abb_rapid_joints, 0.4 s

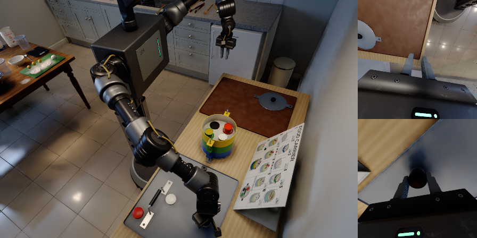R joints 81 34 -125 44 -54 21 -41, 605 -492 50, 0 0 -100, -49 -87 0, 43. L joints 129 58 -131 128 -73 11 -125, 404 395 292, 0 0 -100, -99 16 0, 22. Torso joints 880. Base. Camera 669 -748 1013, -33 58 -75, 91 42 -7
T_ROB_R: MoveAbsJ [80.8,34.5,-124.9,44.3,-54.3,21.5,-41.1], vmax, fine, tool0;
T_ROB_R: g_MoveTo 43.3;
T_ROB_L: MoveAbsJ [128.9,58.0,-131.0,127.8,-72.9,11.3,-124.6], vmax, fine, tool0;
T_ROB_L: g_MoveTo 21.7;
Set_torso [879.6];
Set_base [0.0,0.0,0.0];

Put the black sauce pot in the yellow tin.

T_ROB_R: MoveAbsJ [88.6,39.6,-116.6,69.6,-63.4,8.5,-25.0], vmax, fine, tool0;
T_ROB_R: g_MoveTo 33.3;
T_ROB_L: MoveAbsJ [128.9,58.0,-131.0,127.8,-72.9,11.3,-124.7], vmax, fine, tool0;
